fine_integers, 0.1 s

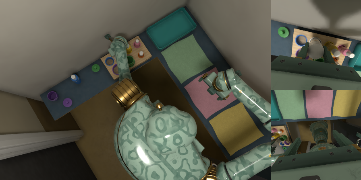R 348 5 412, 0 0 -100, 0 -100 0, 110. L 206 525 120, 3 21 -98, 98 -18 -1, 46. Base. Camera -31 123 1472, 11 11 -99, 73 -68 1
34823,513,41158,31412,5,-23,11000,20556,52474,12047,-23012,-19105,-2377,4583,0,0,0

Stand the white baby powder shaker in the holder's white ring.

34786,492,41168,31414,-1,-11,11000,20613,52473,11704,-23009,-19104,-2391,3585,0,0,0
